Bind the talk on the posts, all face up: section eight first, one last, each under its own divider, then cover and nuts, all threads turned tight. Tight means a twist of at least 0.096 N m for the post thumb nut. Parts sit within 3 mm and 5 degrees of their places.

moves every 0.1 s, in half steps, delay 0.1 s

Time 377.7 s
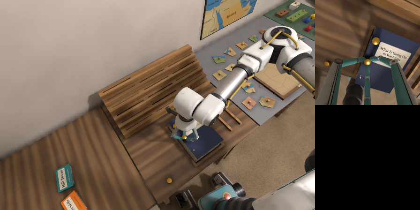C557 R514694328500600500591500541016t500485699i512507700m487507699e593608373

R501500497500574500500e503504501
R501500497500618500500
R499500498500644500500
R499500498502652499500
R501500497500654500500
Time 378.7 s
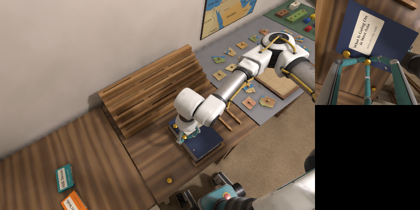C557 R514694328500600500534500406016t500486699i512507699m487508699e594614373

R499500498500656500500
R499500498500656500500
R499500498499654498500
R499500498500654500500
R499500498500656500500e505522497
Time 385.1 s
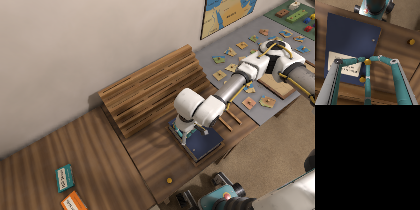C557 R514694328500600500402500479017t500486699i513507699m488508699e595622372

R499498498500618500500i478490491
R499498498500584500500
R499498498500558500500m518487492
R499498498500548500500
R499498498500544500500
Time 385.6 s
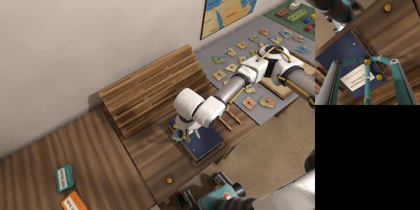C557 R514694328500600500417500556016t500486698i513507699m488508699e595626371

R499498498500542500500
R499498498500542500500i477492491m517486492
R499498498500542500500
R499498498500542500500
R499498498502540499500i475494491m516484492
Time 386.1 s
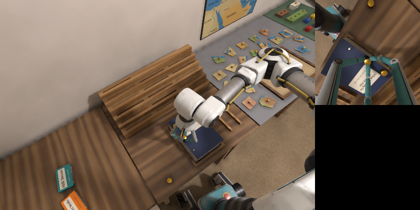C557 R514694328500600500438500579016t500486698i514506699m489509699e595628371

R499498498502532499500
R498498497500524500500i475496491m514483492
R499498498500518500500
R499498498500516500500
R499498498500516500500i474497490m514482492
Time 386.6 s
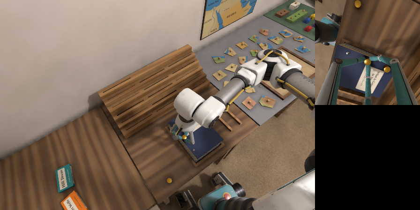C557 R514694328500600500457500590016t500486698i514505699m489509699e595629371

R499498498500498500500
R499498498500494500500i474497491m513481492
hold
hold
hold
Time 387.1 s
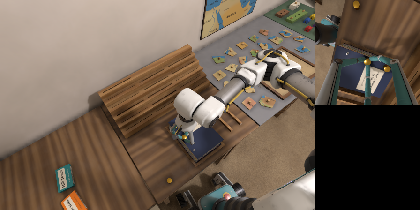C557 R514694328500600500458500591016t500486698i513506699m489508699e595630371

R501498497500496500500
R501498497500490500500t501514495i474497491m513480492
R501498497500484500500
R499498498500484500500t501511497i482495494m512487495
R499498498502488499500t500504499i494498498m505496498
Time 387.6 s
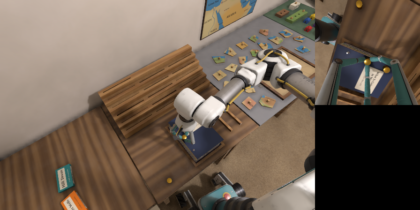C557 R514694328499600500452500588016t500486698i512508699m487507699e595629371

Rt500499500i501499500m501502500
Rt500499500i502500500m500502500
Rt500498500m499502500
Rt500498500i501501500m498501500
Rt500496500i503502500m497502500
Rt500498500
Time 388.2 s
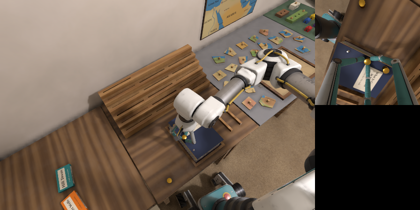C557 R514694328500600500449500586023t500482699i515508699m486510699e595629371

Rt500498500i503502500m497501500
Rt500498500m497501500
hold
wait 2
R500478496t500496501i503502500m497501500
R499460494500496500500
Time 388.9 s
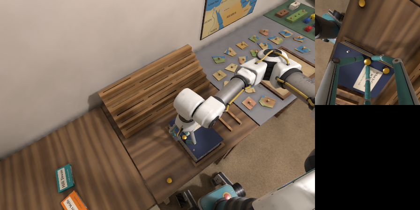C557 R514694328500600500449500586031t500478699i519511699m481512699e595629371

R494452485500472500500
R488458472500442500500m499500500
R483472459499412498500
R479482452500392500500
R477490449500382500500
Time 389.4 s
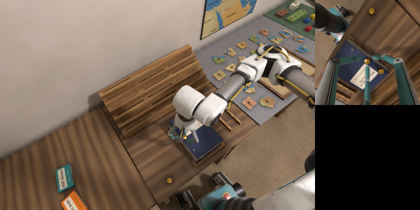C557 R513687325500600500434500575038t500474700i522512699m478513699e591624371

R476494447500376500500
R476496447500374500500
R476498447500374500500
R478504446500376500500
R479512448500376500500
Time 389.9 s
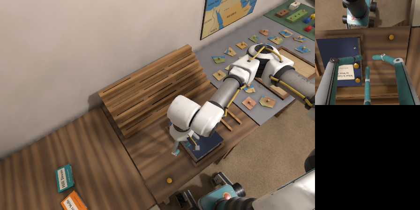C557 R508686314500600500401500490038t500474700i522512699m478513699e582621368

R477518449500374500500
R478520450500374500500
R478522450500374500500e458490480
R478522450500376500500
R478522450500374500500
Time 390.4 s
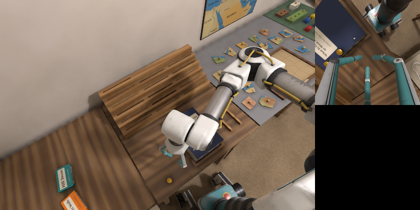C557 R504689303500600500446500416038t500474700i522512699m478513699e572620364

R478522450500374500500
R478522450500374500500
R478522450501376502500
R477522449500376500500
R478520450500376500500
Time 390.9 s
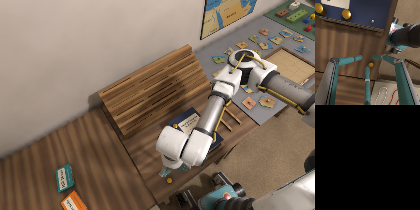C557 R499694293500600500533500406038t500474700i522512699m478513699e563618359

R480518454500384500500
R483516459498398501500
R488512468498422501500
R491510477498446501500
R495504487500470500500
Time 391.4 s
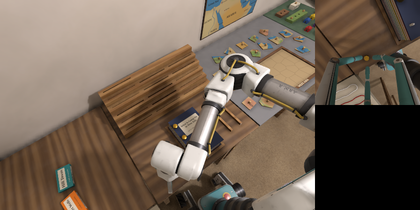C557 R496698285500600500590500457038t500474700i522512699m478513699e556617353

hold
hold
hold
hold
R499514498
R497528499
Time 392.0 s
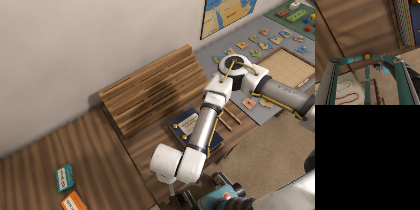C557 R495699283500600500595500469038t500474700i522512699m478513699e554617352

R497540499
R497544499
R499544498
R501540497
R501526497
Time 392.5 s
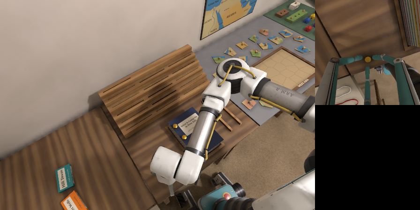C557 R495706283501600500595499469038t500474700i522512699m478513699e554621352

R501514497
hold
R499500498t500504500i498499500m502499500
Rt500506500i496498500m504498500
Rt500506500i496498500m504498500
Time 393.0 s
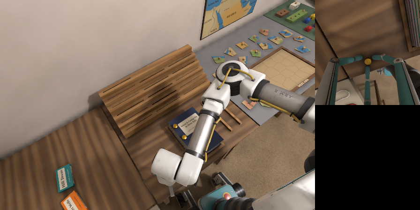C557 R495710283500600500595500469037t500475700i522512699m479512699e554623351

Rt500506500i496498500m504498500
Rt500506500i496498500m504498500
Rt500506500i496498500m504498500
Rt500506500i496498500m504497500
Rt500501500i500499500m504497500
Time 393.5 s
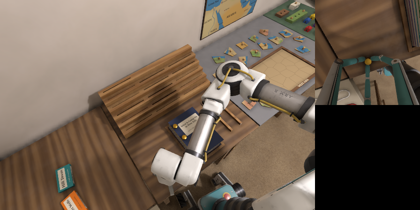C557 R495710283500600500595500469020t500485700i515509700m485509699e554623351

Rt500503499i498498499m501499499
Rt500509496i490493496m509495496
Rt500515494i482489493m516491493
Rt500518493i478487490m520488491
Rt500516494i478487491
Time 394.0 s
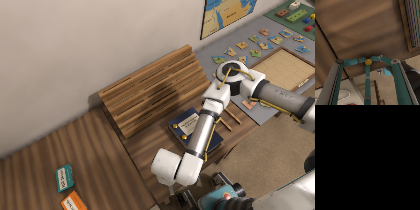C557 R495710283500600500595500469017t500488699i515509699m487508699e554623351

hold
Rm520489492
Rt500515495
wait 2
R501478497501496502500
R505456501501490502500m521491492
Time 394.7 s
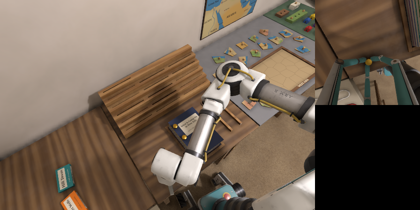C557 R495710283500600500595500469016t500489699i514509699m487507698e554623351

R523434519500472500500
R544424544500454500500
R565420564500436500500
R579422577500426500500
R588426583502422499500
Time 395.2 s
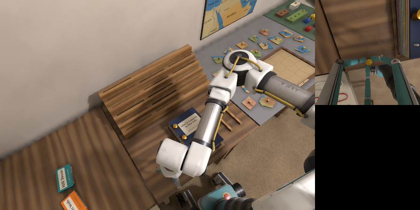C557 R500698289499600500600500491016t500490698i515509699m488508698e561615358

R592436583502422499500t500514495i477489490
R600460576501424497500
R601488566501430497500
R586506549501446497500
R563510533499462498500
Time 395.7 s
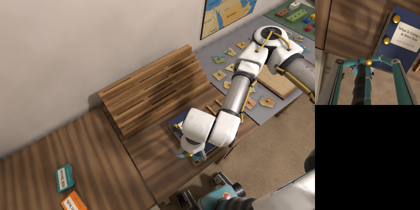C557 R518687305499600500592501540016t500490698i515509699m488508698e584605371

R535506517500478500500
hold
R502500499502498499500
hold
hold
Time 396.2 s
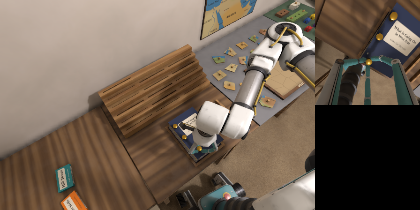C557 R528689311499600500580501559016t500490698i515509699m488508698e594605373

hold
hold
R487502501t500513496i476489490m521491492
R475504505
R471510505
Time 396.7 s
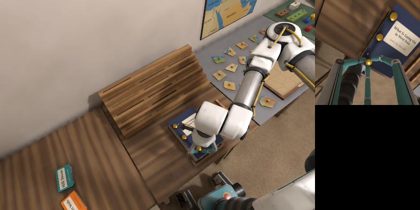C557 R527689311500600500581500559016t500490699i515510699m488508699e593605373

R475516505
R485520502
R493518500
R499512498
hold
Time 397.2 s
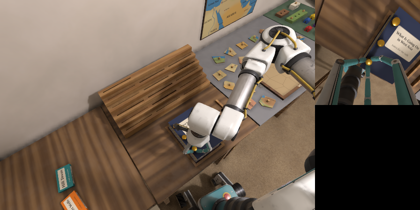C557 R523693312500600500581500559016t500490699i514510699m488508699e591607372

hold
hold
R499500498500548500500
R499500498500598500500
R499500498500638500500
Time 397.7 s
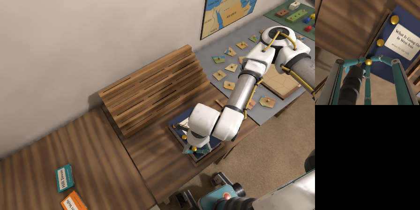C557 R523693312500600500587500549016t500489699i515509699m488508699e591608373

R501500497500650500500
R501500497500654500500t501513495i474491490m520491492
R502500496500656500500
R501500495500656500500
R501500495500656500500
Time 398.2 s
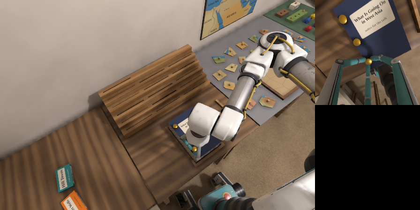C557 R523693313500600500584501446016t500488699i515508699m489508698e592613373

R500500493498654501500e506524499
R500500496498654501500t501515495i474492490m518490492
R500500493498654501500
R499500491500656500500
R498500492500656500500
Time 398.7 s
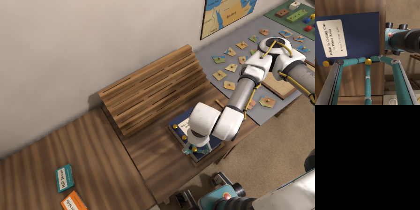C557 R524693313499600500489500401016t500488699i514508699m489508698e593618372

R497500490498656501500
R495498491498654501500
R496500493498654501500
R496500493498654501500
R494500494500656500500
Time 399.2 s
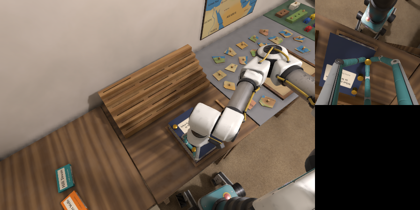C557 R524693313500600500406500466016t500487699i513509698m487507698e593625371

R494498494500656500500
R493500495500656500500t501516494i477489490m521491492
R494498497501656502500e508514498
R494500497501656502500e506492503
R495498499501656502500t501515495i479489491m522492492
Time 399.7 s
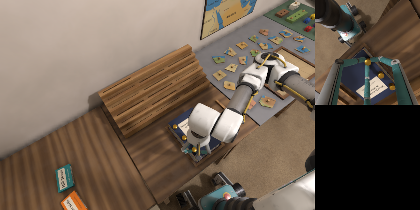C557 R524693312501600500421501561016t500488699i512509698m486507699e593632369

R495500499501654502500
R496500500501644502500
R496500500501626502500e509526495
R497498499501586502500t501515495i480488492
hold
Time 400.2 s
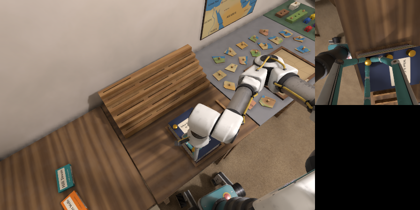C557 R524694312500600500522500598016t500488699i512509698m486507699e594634369

R497500499500516500500
Rt501515495i479488491m522492492
hold
hold
R499498498
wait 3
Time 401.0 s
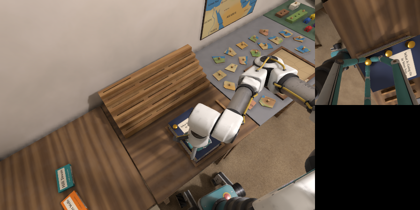C557 R524693312500600500534500594016t500488699i513509699m487508699e594635369

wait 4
Rt500511496i485491494m516493494
Rt500503499i496497499m505498499
Rt500499500i501500500m499500500
Rt500499500i501501500m499501500
Rt500499500i501501500m499501500
Rt500498500i502501500m499502500
Rt500497500i503502500m497502500
Ri501501500m498501500
Rt500496500i500499500m499500500
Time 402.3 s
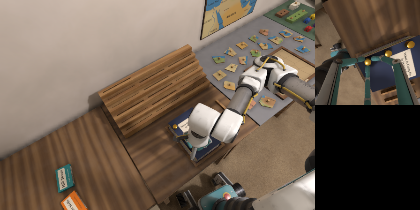C557 R524693312500600500534500594025t500483699i517511699m483510699e594635369

Ri500499500
R500498496500490500500
R499498498500448500500
R498498501500400500500i501500500
R498498504500366500500
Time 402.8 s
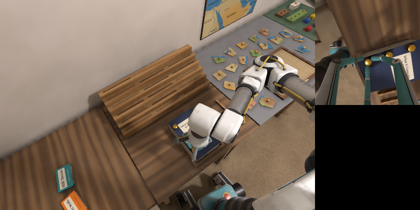C557 R524693312500600500519500598027t500480699i517510699m483510699e594635369

R498498501500354500500
R497498499500350500500
R499498498500348500500
R498498497500348500500
R499498498500348500500e501462509
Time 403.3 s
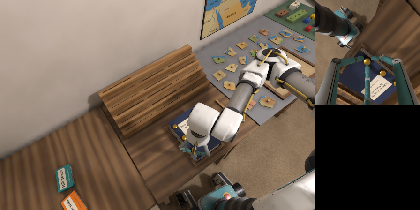C557 R524693313500600500425500566028t500480699i518510699m483510699e594628371

R500498496500348500500
R499498498500348500500
R499498498500348500500
R499498498500348500500
R499498498500348500500
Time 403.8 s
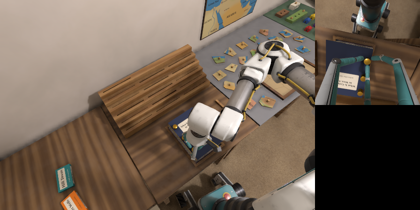C557 R524693312500600500407500463028t500480699i518510699m483510699e593621372

R498498497500348500500
R500500496500348500500
R499498498500348500500
R499498498500348500500e499468503
R499498498501348502500
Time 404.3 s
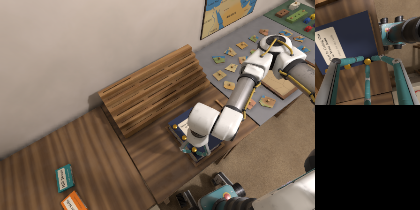C557 R524693312500600499490499401028t500480699i518510699m483510699e592616372

R499498498501348502500
R501498497500346500500
R499498498502346499500
R498500497500348500500
R498500497500348500500
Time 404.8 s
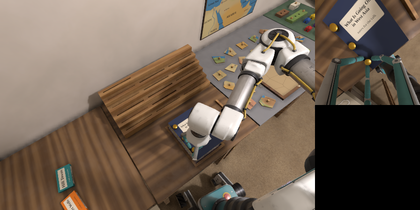C557 R524693312500600500584500446028t500480699i518510699m483510699e591610373

R499498498500348500500
R501498497500348500500
R499498498500360500500t500503500i498499500m502498500
R499498498500402500500t500505500i496498500m504498500
R499498498500448500500t500505500m504498500
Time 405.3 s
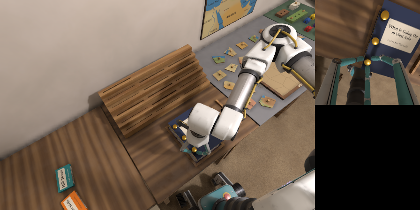C557 R524693313500600500589500546025t500482699i517510699m484509699e591606372

Rt500505500i496498500m500501500
Rt500501500i497498500
Ri496498500
Rt500505498i495497498m506496498
Rt500512496i489493495m514492495
R500498496500510500500i490494496m512493496
R500498496500554500500t500512496i488493495m513492495
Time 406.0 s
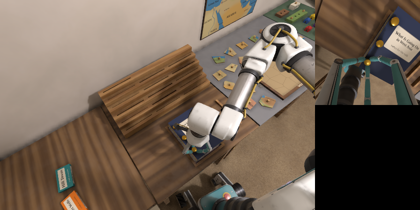C557 R524693313500600500581500558017t500486699i512507699m486509699e591605372

R499498498500600500500t500512496i487493495m513491495e505508501
R499498498500636500500
R499498498500650500500m512490495
R498498497500654500500
R498498497502656499500
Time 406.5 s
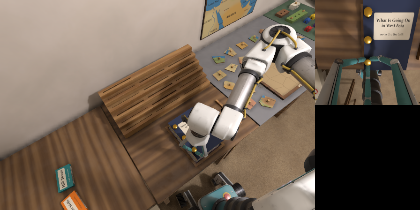C557 R524693313500600500600500496017t500487699i513507699m487509699e591607373

R498498497502656499500t500513495i483491493m514489494
R498498497500656500500t500514495i481490492m516487493
R498498497500654500500t500516494i479489491m517486492
R498498497500654500500
R497498495500656500500
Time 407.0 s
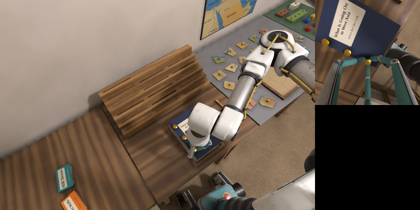C557 R524694313500600500550500413016t500487699i513507699m487509699e592612373

R495498496500656500500
R495498496500656500500
R496498498500656500500
R496498498500656500500
R496498498502656499500
